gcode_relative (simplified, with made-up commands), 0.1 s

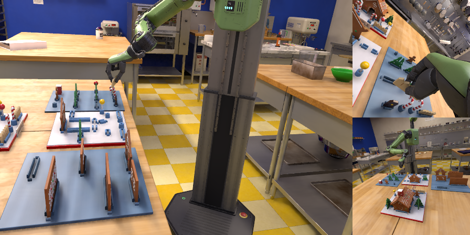R 281 -457 135, -8 -20 -98, 32 -93 17, 1, tips 15 38 124, 24 54 125, 6 54 126, -10 42 56. Base. Camera 1391 203 471, -89 -29 -36, -34 94 8

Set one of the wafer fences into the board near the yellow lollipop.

G91 G1 X0.0 Y0.0 Z0.0 A0.1 B-0.2 C0.2 S0.0
M100 (base) 0.0 0.0 2.9
